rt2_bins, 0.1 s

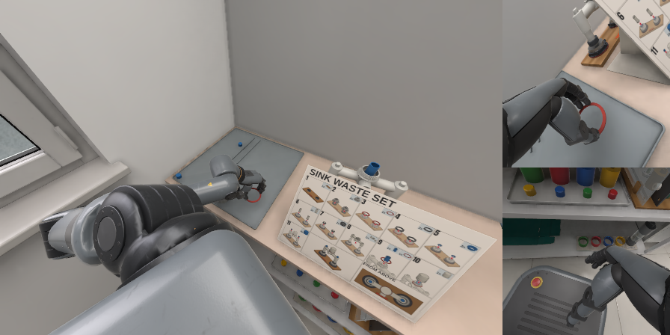R 190 -65 478, -37 37 -85, 90 -9 -43, 96, tips 17 -13 122, 29 106 123, 6 107 125, -18 107 121. L 340 387 900, 1 0 -100, -100 2 -1, 51, tips 17 -12 123, 26 -78 125, 6 -82 125, -14 -42 56. Base. Head 54 46. Camera 96 65 1465, 41 56 -72, 81 -59 0

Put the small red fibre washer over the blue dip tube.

0 128 128 128 128 128 128 0 128 128 128 128 128 128 128 128 128 128 128 128 142 122 137 128 128 113 158 128 128 128 128 128 128 128 128 128 128 128 128 128 128 128 128 128
